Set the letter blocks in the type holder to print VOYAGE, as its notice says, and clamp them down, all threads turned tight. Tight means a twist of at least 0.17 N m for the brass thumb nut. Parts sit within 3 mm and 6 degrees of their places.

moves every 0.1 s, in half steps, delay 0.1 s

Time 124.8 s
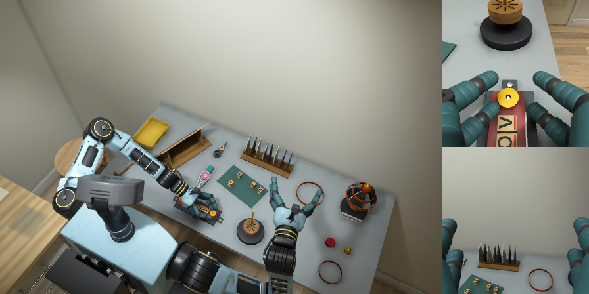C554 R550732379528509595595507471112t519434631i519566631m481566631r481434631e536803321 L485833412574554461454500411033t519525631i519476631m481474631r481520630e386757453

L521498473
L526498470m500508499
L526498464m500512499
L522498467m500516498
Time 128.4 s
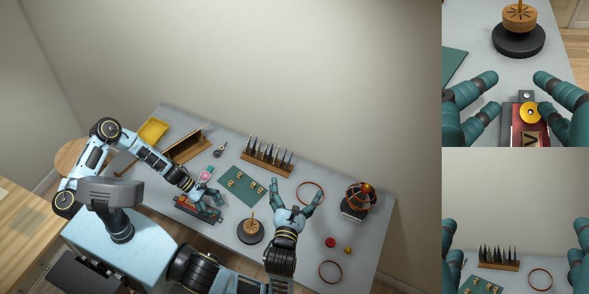C554 R550732379529509595595507471112t519434631i519566631m481566631r481434631e536803321 L490833417574554460454499411033t519525631i519476631m481476631r481532632e394753451

L463504461r500488498
L470500437r500488498
L485498446r500497499
L504498465r500502500
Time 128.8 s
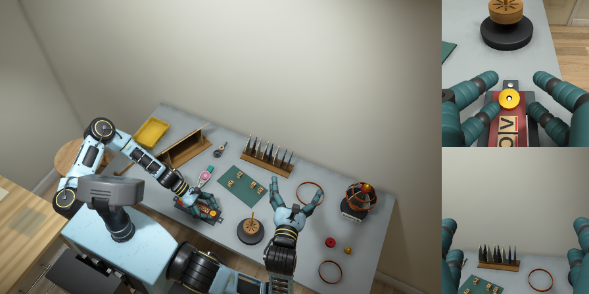C554 R550733379528509595595507471112t519434631i519566631m481566631r481434631e536803321 L485834412574554461454500411033t519525631i519476631m481474632r481521630e386757453

L518498471m500504499r500504501
L526498468m500508499
L526498464m500512499
L520500481m500516498
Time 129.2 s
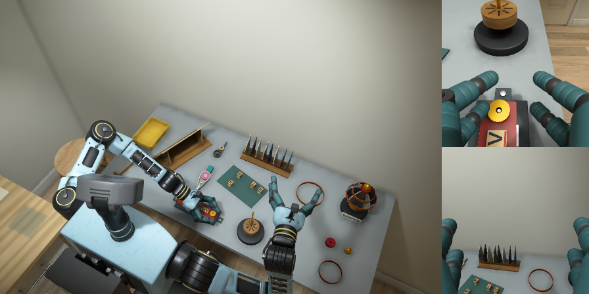C554 R550732380529509595595507471112t519434631i519566631m481566631r481434631e536803321 L488834408574555461454500411033t519525631i519476631m481464632r481524631e386762453

L514500518m500518498
L509500539m500517497
L505500536m500513497
hold
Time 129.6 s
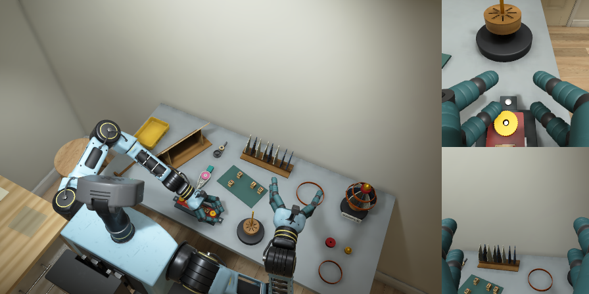C554 R550732379529509595595507471112t519434631i519566631m481566631r481434631e536803321 L491833411574554460453500412033t519525631i519476631m481480631r481524631e391759452

Lm500503499
Lm500500499
Lm500499500
L486498504m500497501
L466500515m500496501
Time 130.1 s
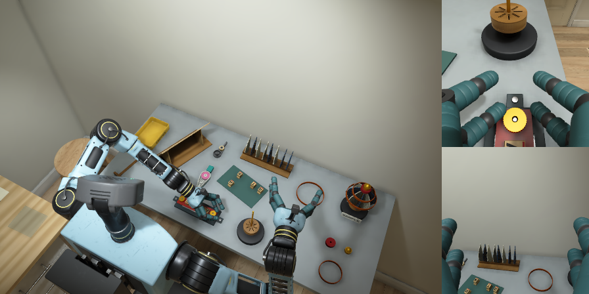C554 R550732379529509595595507471112t519434631i519566631m481566631r481434631e536803321 L491834412574554460453500412033t519525631i519476631m481482629r481524631e393757452

L455500512m500496501
L457500492m500496501
L474498473
L494498471
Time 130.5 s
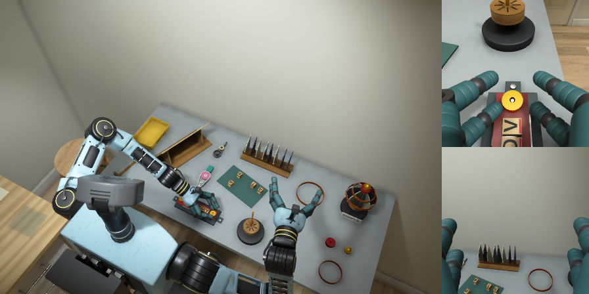C554 R550732379528509595595507471112t519434631i519566631m481566631r481434631e536803321 L485834413574554461453500412033t519525631i519476631m481478631r481524631e387756453

L511500474
L523500473
L528500468m500507499
L527498462m500511499
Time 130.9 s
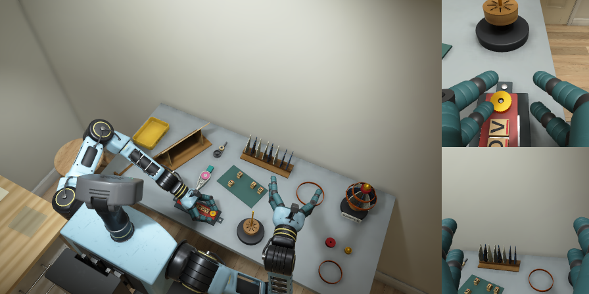C554 R550732380528509595595507471112t519434631i519566631m481566631r481434631e536803321 L485834410574555462454500411033t519525631i519476631m481467632r481524631e385761453

L522500467m500515498
L521500475m500517498
L527502507m500517497
L539502553m500513497
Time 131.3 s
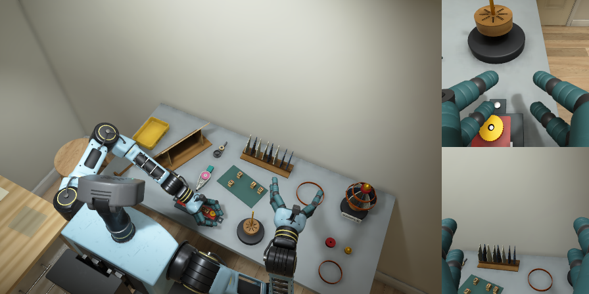C554 R550733379529509595595507471112t519434631i519566631m481566631r481434631e536803321 L491833405574555461453500412033t519525631i519476631m481472632r481524631e389765453

L538500578m500505499
L519496570m500496501
L495496539m500493502
L476496515m500493502
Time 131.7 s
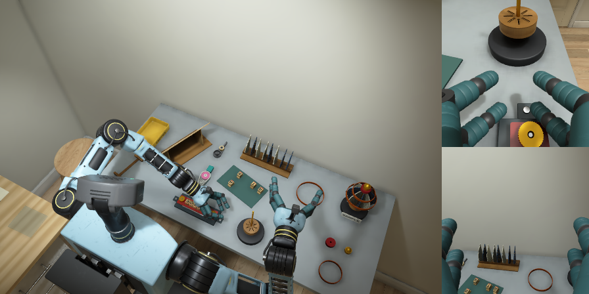C554 R550733379529509595595507471112t519434631i519566631m481566631r481434631e536803321 L497834415574554460453499412033t519525631i519476631m481483630r481524631e400753449

L465498509m500496501
L461502511r500497499
L459506513m500499500
L463508513r500495499
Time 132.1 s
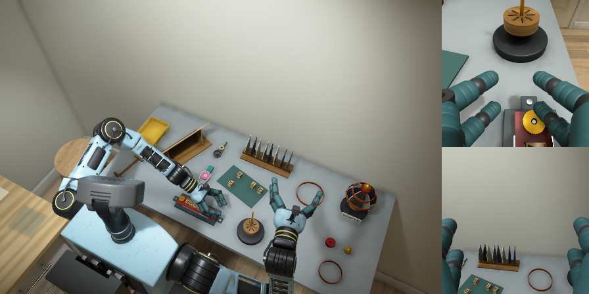C554 R550732378529509595595507471112t519434631i519566631m481566631r481434631e536803321 L493832417575553460453499411033t519525631i519476631m481476631r481528632e396751450

L463510493r500495499
L458510459r500494499
L464506440r500495499
L485498447r500498500
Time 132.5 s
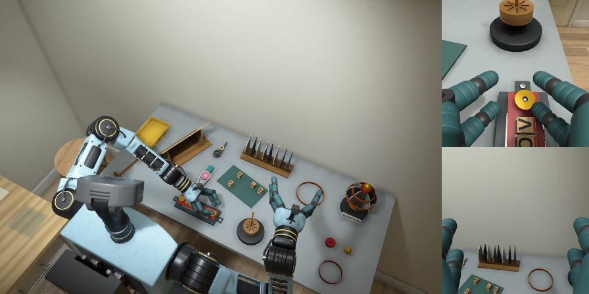C554 R550733379528509595595507471112t519434631i519566631m481566631r481434631e536804321 L487834416574554461454499411033t519525631i519476631m481476631r481524631e390753452

L504496465r500501500
L520498471
L526498468m500507499
L526498464m500512499
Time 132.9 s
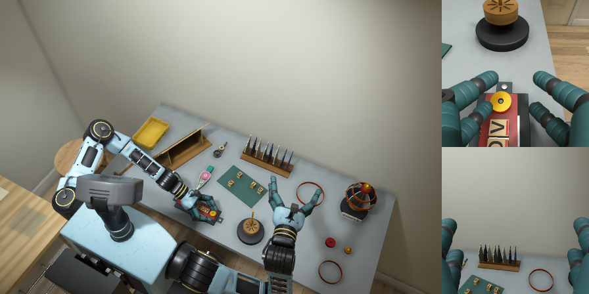C554 R550732380528509595595507471112t519434631i519566631m481566631r481434631e536803321 L486834410574555461454500411033t519525631i519476631m481467632r481523631e385761453

L520498467m500516498
L519500475m500517497r500501500
L527502505m500516497
L541502553m500512497
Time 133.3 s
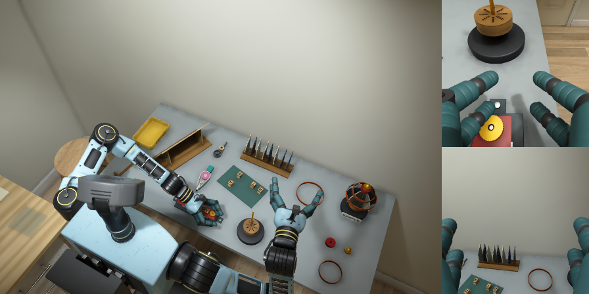C554 R550732379529509595595507471112t519434631i519566631m481566631r481434631e536803321 L491834405574555461453500412033t519525631i519476631m481473632r481524631e388765453

L539500580
L520496572m500496501
L493496541m500493502
L474496516m500493502
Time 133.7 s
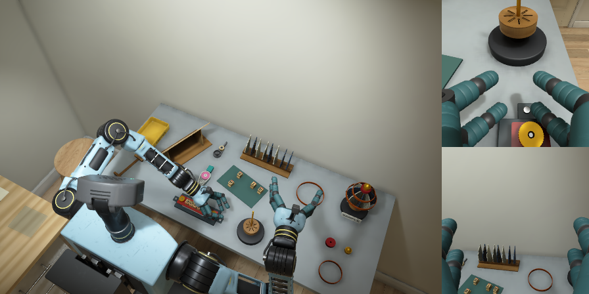C554 R551733379529509595595507471112t519434631i519566631m481566631r481434631e536803321 L497834415574554460453499412033t519525631i519476631m481483629r481524631e401751448

L465500507m500495501
L461504509r500498500
L461506511
L465508513
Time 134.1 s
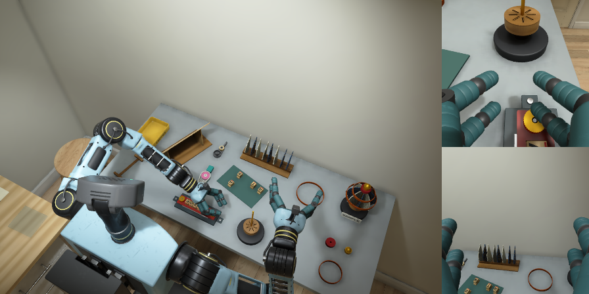C554 R550732379529509595595507471112t519434631i519566631m481566631r481434631e536803321 L493833417575554460453499411033t519525631i519476631m481476631r481525631e398750449

L463508493
L456510459r500495499
L462508440r500496500
L483500448r500498500
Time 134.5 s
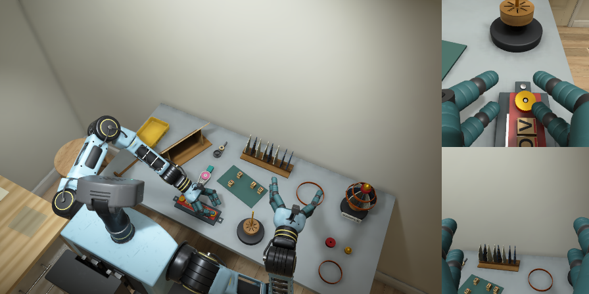C554 R550733379528509595595507471112t519434631i519566631m481566631r481434631e536803321 L487834416574554461454499411033t519525631i519476631m481476631r481525631e392751451

L504496465r500501500
L520498471r500501500
L526498468m500507500
L526498464m500511499
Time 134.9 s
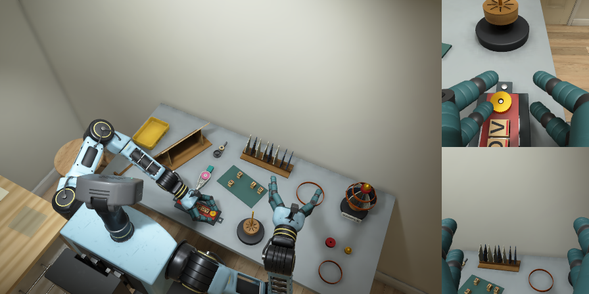C554 R550732380528509595595507471112t519434631i519566631m481566631r481434631e536803321 L486834410574555461454500411033t519525631i519476631m481467632r481524631e386761453

L522498467m500515498
L519498475m500517498
L527502505m500516497
L539504551m500511498e593400472
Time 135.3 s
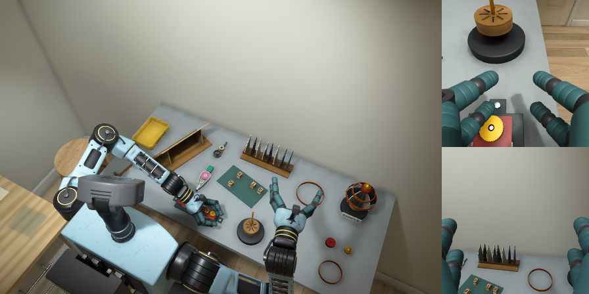C554 R550732379529509595595507471112t519434631i519566631m481566631r481434631e536803321 L491834405574555461453500412033t519525631i519476631m481473632r481524631e388766453

L539500580m500501500e596382463
L520496572m500495501e566414467
L493496541m500493501
L474498516
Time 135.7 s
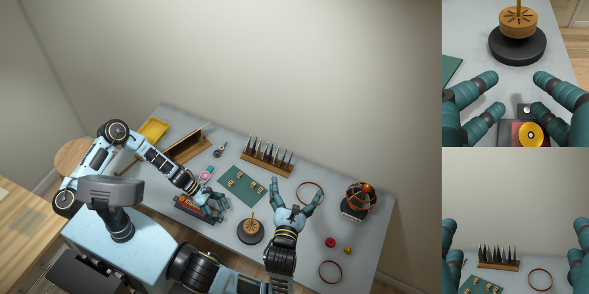C554 R551733379529509595595507471112t519434631i519566631m481566631r481434631e536803321 L497834415574554460453499412033t519525631i519476631m481481630r481524631e402751448

L465500509
L461502509
L459504513r500497499
L460506515r500493498
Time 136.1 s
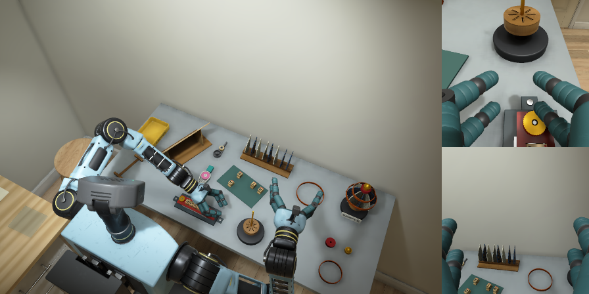C554 R550733378529509595595507471112t519434631i519566631m481566631r481434631e537803321 L493833417575553460454499411033t519525631i519476631m481476631r481530632e399750449

L461508495r500490498e458520516
L460508459r500489498
L470502439r500490498
L485496447r500498500
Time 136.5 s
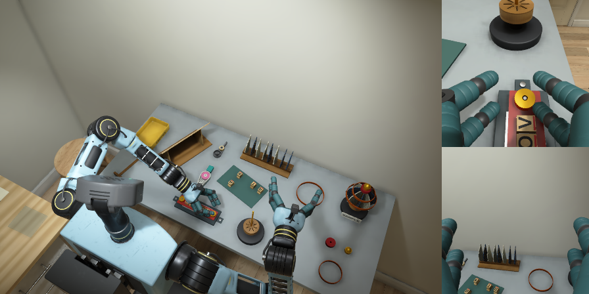C554 R550733380528509595595507471112t519434631i519566631m481566631r481434631e536803321 L487834416574554461454499411033t519525631i519476631m481476631r481525631e391752451

L504496465r500502501
L519498473r500503501
L526498468m500507500
L525500462m500511499
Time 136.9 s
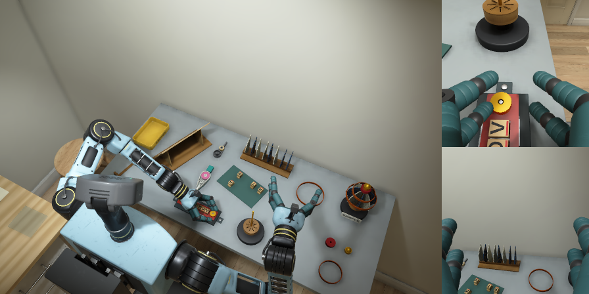C554 R550732380528509595595507471112t519434631i519566631m481566631r481434631e536803321 L486834410574555461454500411033t519525631i519476631m481467632r481523631e386761453

L522500467m500515499
L519500475m500517498
L527502505m500516498
L539502551m500511498
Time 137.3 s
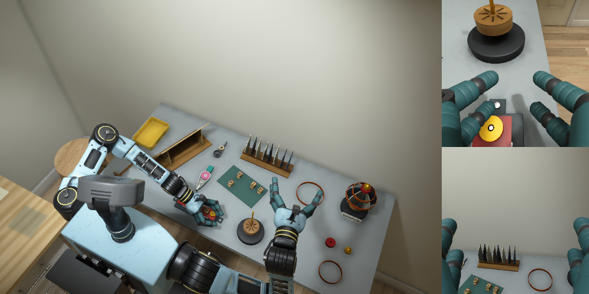C554 R550732379529509595595507471112t519434631i519566631m481566631r481434631e536803321 L491834405574555461453500412033t519525631i519476631m481473632r481524631e388766453

L539500580m500500499
L520496574m500495501
L494496543m500493501
L474496518
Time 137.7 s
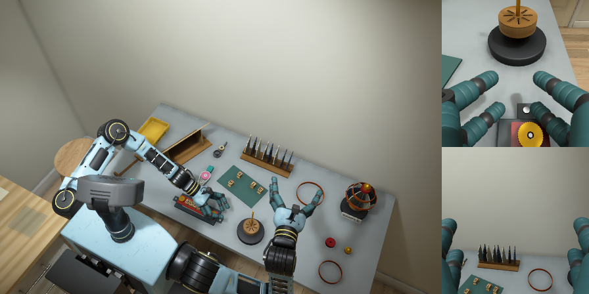C554 R551733379529509595595507471112t519434631i519566631m481566631r481434631e536803321 L497834415574554460453499412033t519525631i519476631m481480630r481524631e402751448

L463498497
L457502477
L460506471
L473506477r500498499
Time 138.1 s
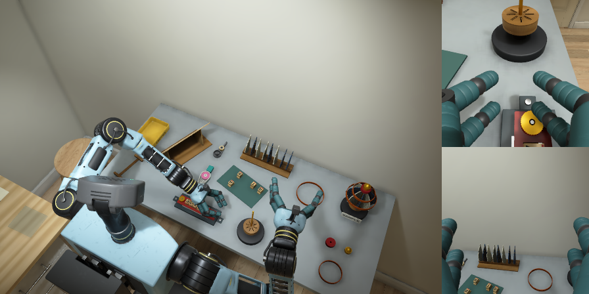C554 R550732379529509595595507471112t519434631i519566631m481566631r481434631e537803321 L493833415575554461454499411033t519525631i519476631m481476631r481526632e398751450

hold
hold
hold
hold
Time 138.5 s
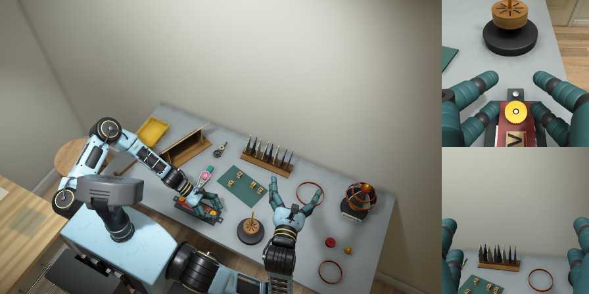C554 R550732379529509595595507471112t519434631i519566631m481566631r481434631e536803321 L490834413574554461453500412033t519525631i519476631m481476631r481524631e393754451

hold
hold
hold
hold
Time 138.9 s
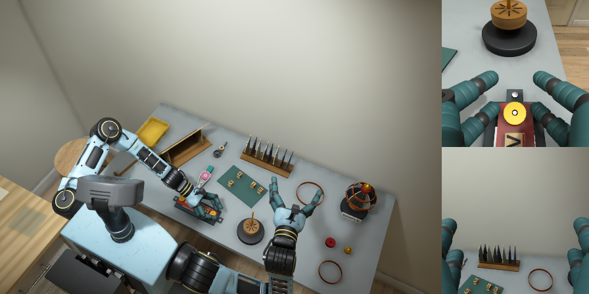C554 R550732379529509595595507471112t519434631i519566631m481566631r481434631e536803321 L490834413574554460453500412033t519525631i519476631m481476631r481524631e394754451

L483500506
L467500510
L461500497
L469500476
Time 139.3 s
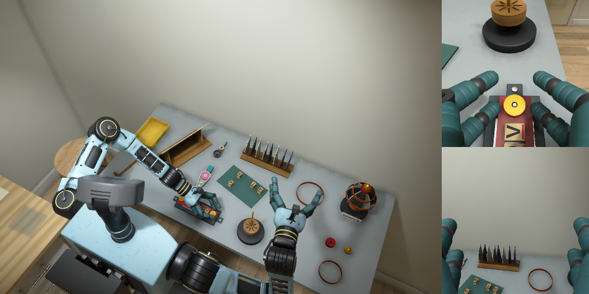C554 R550733379529509595595507471112t519434631i519566631m481566631r481434631e536803321 L487834414574554461453500412033t519525631i519476631m481476631r481524631e392753452

L486500468
L503498473
L517500476
L527500472m500507499
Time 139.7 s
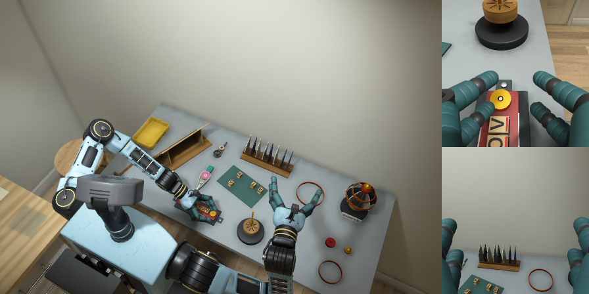C554 R550732380528509595595507471112t519434631i519566631m481566631r481434631e536803321 L484834411574555461454500411033t519525631i519476631m481469632r481524631e385759453

L528500464m500510499
L523500463m500514499
L520500469m500518498
L520500485m500519497
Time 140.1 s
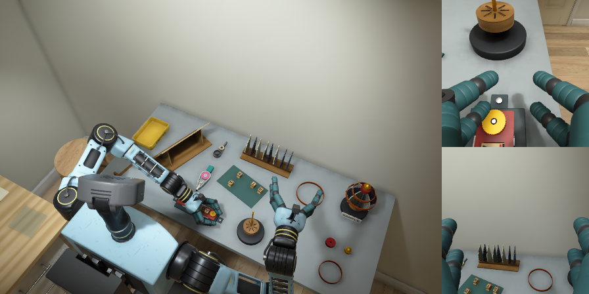C554 R551733379529509595595507471112t519434631i519566631m481566631r481434631e536803321 L490834406574555461453500412033t519525631i519476631m481467632r481524631e386766453

L534502526m500516497
L543502569m500510498
L531498583m500503499
L506494562m500494501
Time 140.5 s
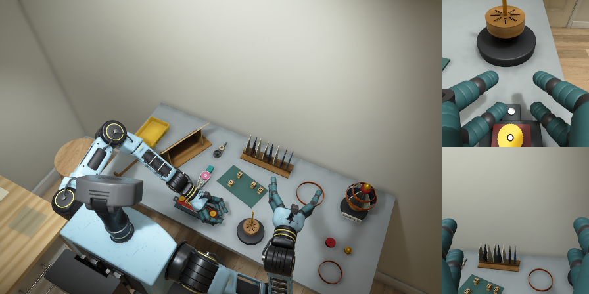C554 R550732379529509595595507471112t519434631i519566631m481566631r481434631e536803321 L496835411574554460453499412033t519525631i519476631m481484629r481524631e398757450

L482496529m500492502
L467498510m500492502
L463502509r500498500
L459504511
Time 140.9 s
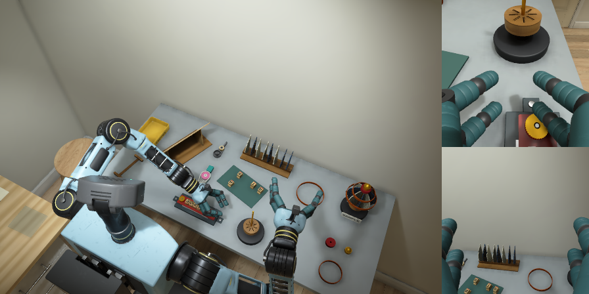C554 R550732379529509595595507471112t519434631i519566631m481566631r481434631e537803321 L495833416575553460453499412033t519525631i519476631m481477631r481527632e402748447

L460506515m500499500r500495499
L461508509r500492498
L461510477r500492498
L458508445r500493499
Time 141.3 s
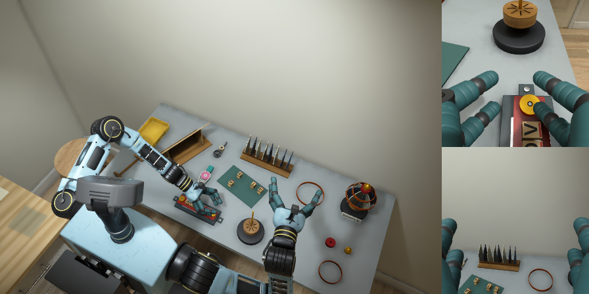C554 R550732379528509595595507471112t519434631i519566631m481566631r481434631e536803321 L488833418575554460454499411033t519525631i519476631m481476631r481527631e398747449

L476502439
L494498454r500500501
L512498468r500502501
L522498471m500505499r500503500
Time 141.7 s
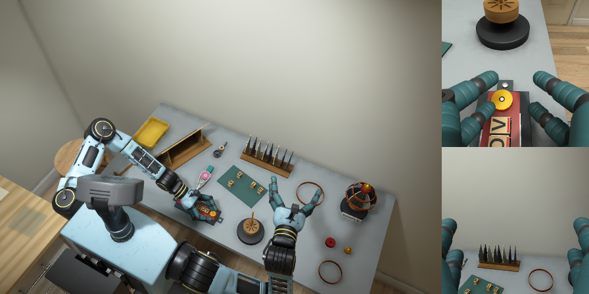C554 R550732380528509595595507471112t519434631i519566631m481566631r481434631e537803321 L485834411574555461454500411033t519525631i519476631m481470632r481522631e387757453

L522498471m500509499r500502500
Re500498500 L517498478m500513499e496546499
L514500502m500516498e486552498
L512500527m500518498
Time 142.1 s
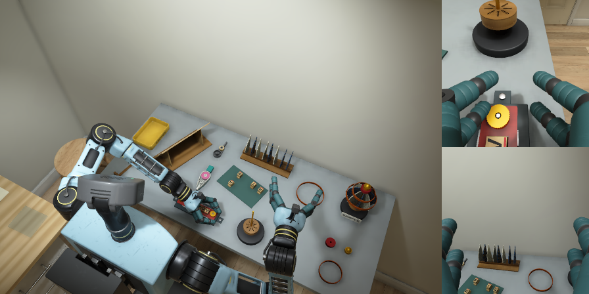C554 R550733379529509595595507471112t519434631i519566631m481566631r481434631e537803321 L489834408574555461453500412033t519525631i519476631m481467632r481524631e385766453

L506500527m500516497
L500500518
hold
Lm500504499
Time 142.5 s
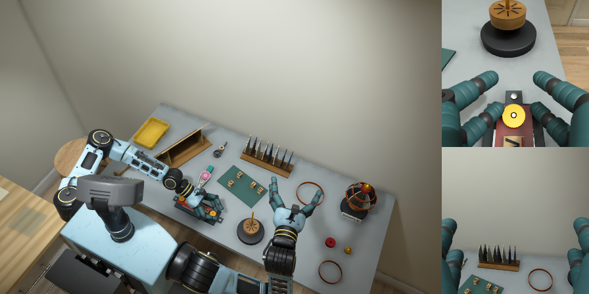C554 R550732379529509595595507471112t519434631i519566631m481566631r481434631e536803321 L490834412574554460453500412033t519525631i519476631m481481630r481524631e382774453

Lm500502499
L498494498m500500499
L496480499m500499500
L496460497m500499500
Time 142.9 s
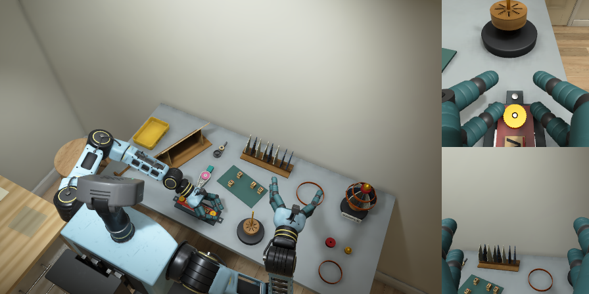C554 R550732379529509595595507471112t519434631i519566631m481566631r481434631e536803321 L490834413574554460453500412033t519525631i519476631m481481630r481524631e381774453

L490442485500500502500m500496501
Re502500500 L484436470503498506500m500495501e511414505
L476448453506496513500e518414500
L470464443509492519500e512450498
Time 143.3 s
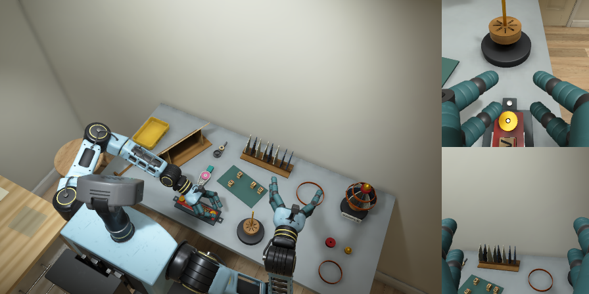C554 R550732379529509595595507471112t519434631i519566631m481566631r481434631e536803321 L489825410573556462454500411033t519525631i519476631m481478631r481524631e381765454

L470476441509488523500e508492499
L471482445512480531500e526492497
L471490447518474544500
L476498457522468558500
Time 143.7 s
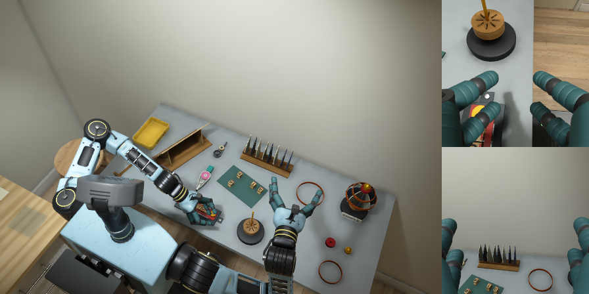C554 R550732379529509595595507471112t519434631i519566631m481566631r481434631e536803321 L483821400566570471461499408033t519525631i519476631m481476631r481524631e384760453

L484508470523466568500
L491516489520464572500
L497522504516464575500
L501526522510466575500
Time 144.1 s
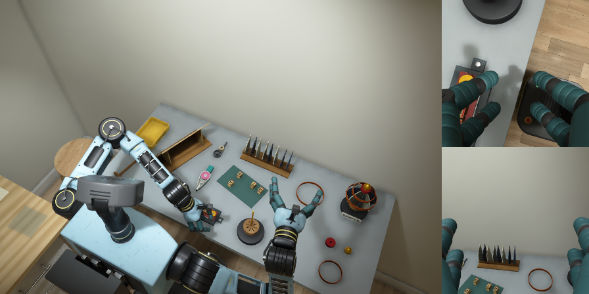C554 R550733379529509595595507471112t519434631i519566631m481566631r481434631e537803321 L481823396536593493482499402033t519525631i519476631m481476631r481524631e401751448

L505530538506466574500
L511536551501466572500
L517542566499468569500
L517546566497474557500
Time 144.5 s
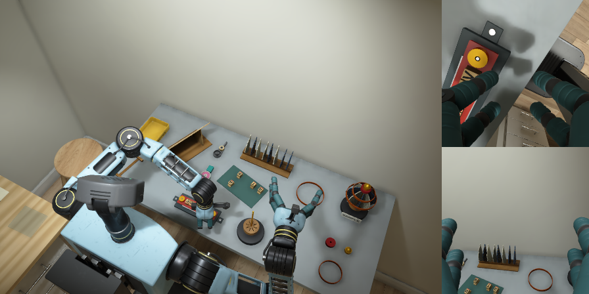C554 R550732379529509595595507471112t519434631i519566631m481566631r481434631e537803321 L481829404492600499503499400033t519525631i519476631m481476631r481524631e418753439

L513544557499482538500
L507534539501490520500
L501520522501496508500
hold
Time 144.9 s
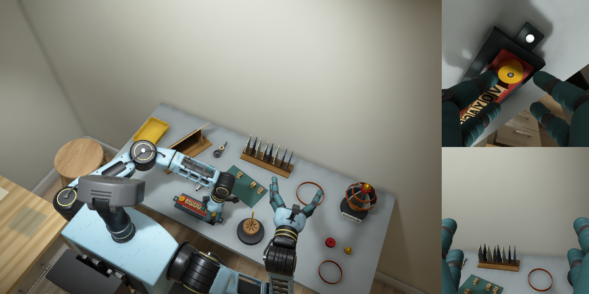C554 R550733379529509595595507471112t519434631i519566631m481566631r481434631e537803321 L484836413469595495514499401033t519525631i519476631m481476631r481524631e428762431

hold
hold
Lm500499501
Lt500494500i500505500m500504501r500495500
hold
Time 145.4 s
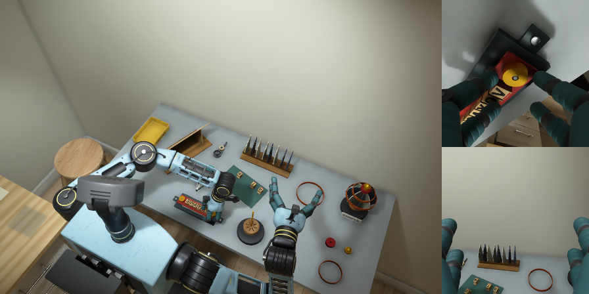C554 R550732379529509595595507471112t519434631i519566631m481566631r481434631e537803321 L483836413469595495514500401033t519525631i519476631m481477631r481524631e428763431

Lt500494500i500505500m500505500r500495500
Lt500499499i500505500m500506500r500495500
Li500506500m500506500r500495500
Lm500506500r500495500
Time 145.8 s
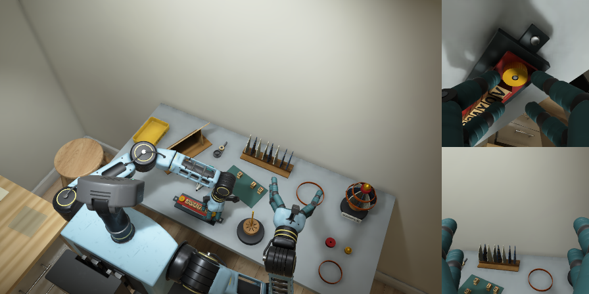C554 R550732379529509595595507471112t519434631i519566631m481566631r481434631e537803321 L484836413469595495514500401029t519523632i519478632m481482631r481518631e428763431

Li500507499m500506500r500495500
L497502496i500507499m500506500r500495500
Lm500506500r500495500
Lm500506500r500495500
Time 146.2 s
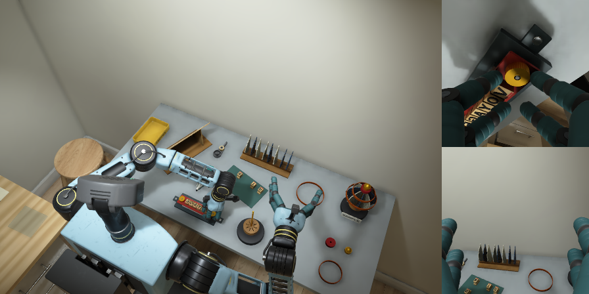C554 R550732379529509595595507471112t519434631i519566631m481566631r481434631e537803321 L484836414469595496514500401026t519522631i519480632m481489631r481512631e428762431

Li500507499m500506500r500495500
Lm500505500r500495500
Li500508499r500495500
Lr500496500
hold
